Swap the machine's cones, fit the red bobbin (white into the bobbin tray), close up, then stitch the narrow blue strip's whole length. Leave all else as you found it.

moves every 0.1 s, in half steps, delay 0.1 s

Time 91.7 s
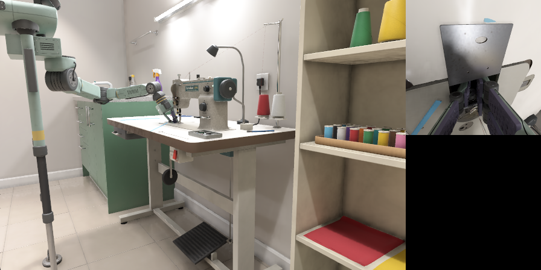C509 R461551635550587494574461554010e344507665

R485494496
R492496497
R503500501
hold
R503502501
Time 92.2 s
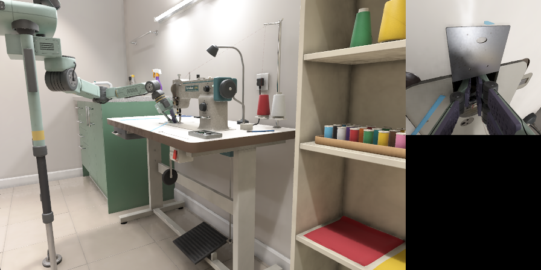C509 R460549635549587493575462554008e344506665

hold
hold
R505500502
R511502504
R510506502
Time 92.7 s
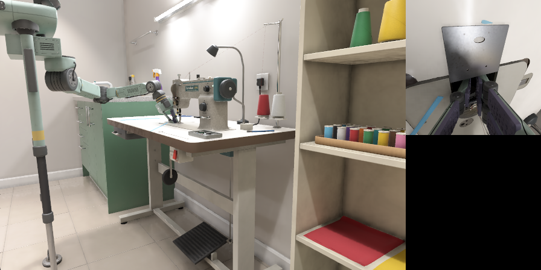C509 R461549635548587493576462554008e345506665

R502512495
R494514492
R488510492
R486504493
R486500493
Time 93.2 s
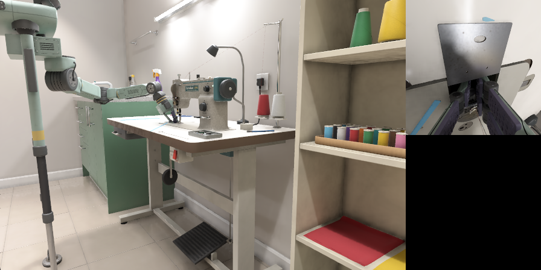C509 R461551635550587494575461554010e345507664

R484496494
R487494495
R498496501
R511500506
R512508503
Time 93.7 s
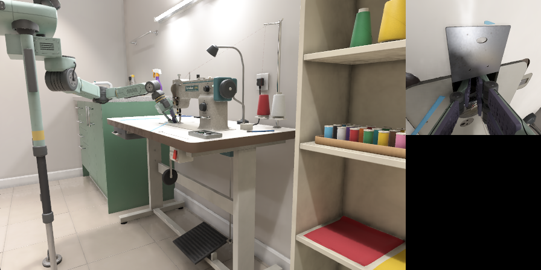C509 R460549635549587494575462554008e344506665

R505512498
R496512491
R489508490
R488504492
R486500493
